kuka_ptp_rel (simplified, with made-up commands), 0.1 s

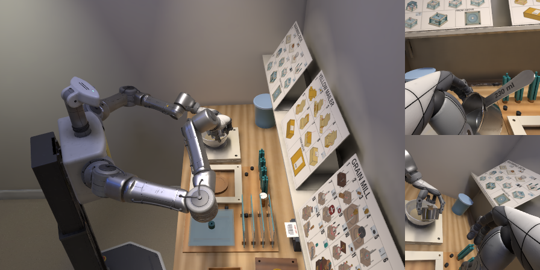R joints 72 60 -49 126 65 -71 48, 622 -98 353, 14 10 -99, 80 57 17, 40, tips 14 23 134, 26 79 135, 7 79 135, -11 44 71. L joints 44 59 -50 113 43 -39 73, 695 156 176, 12 -57 -81, -98 9 -20, 69, tips 11 -6 134, 26 -92 135, 7 -92 134, -12 -46 60. Torso joints 772. Base. Camera 133 -1331 1432, 24 74 -63, 93 -35 -6

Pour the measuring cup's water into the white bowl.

R: GRIP(39.9)
L: PTP_REL {A1 -1.25, A2 -0.09, A3 0.92, A4 -0.49, A5 0.87, A6 2.23, A7 0.18}
L: GRIP(54.4)
